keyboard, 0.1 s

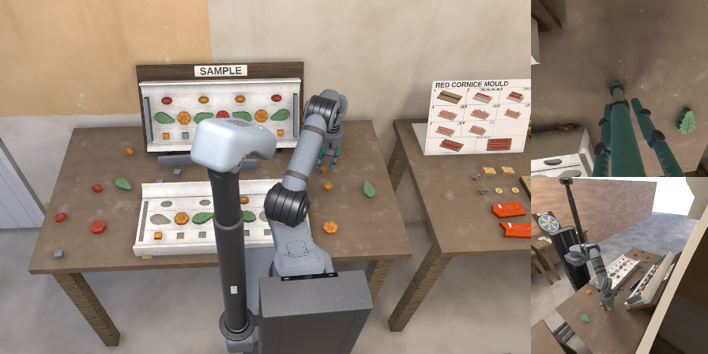R 251 1272 1140, 0 100 0, 77 0 64, 42. Base. Camera 1314, 1 76 64, 100 -2 0

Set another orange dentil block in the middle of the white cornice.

> f5
